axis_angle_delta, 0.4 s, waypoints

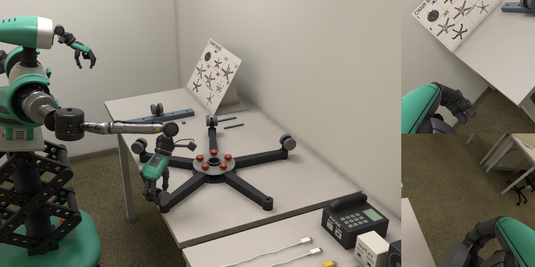R 402 -671 76, 1 0 -100, -83 -55 -1, 40, tips 16 21 124, 24 76 125, 6 75 125, -10 43 56, -22 42 51. L 352 464 183, 1 1 -100, -97 25 0, 38, tips 15 -20 124, 24 -74 126, 6 -73 126, -10 -40 66, -22 -39 60. Base. Camera 95 -1895 954, 31 83 -46, 93 -37 -3

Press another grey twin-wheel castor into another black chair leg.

right position: 0.0 0.0 -1.6; rotation: 0.36 0.46 0.81 0.6; gripper: 2.5; thumb: 0.4 4.3 -1.9; index: -0.2 -2.4 -0.6; middle: -0.1 -2.4 -0.8; ring: 0.0 -0.1 0.0; little: 0.0 0.0 0.0
left position: 0.1 -0.2 0.0; rotation: 0.78 0.63 0.00 0.1; gripper: 3.8; thumb: 0.1 0.1 0.0; index: 0.0 0.0 0.0; ring: 0.0 0.0 0.0; little: 0.0 0.0 0.0
base: 0.0 0.0 0.0
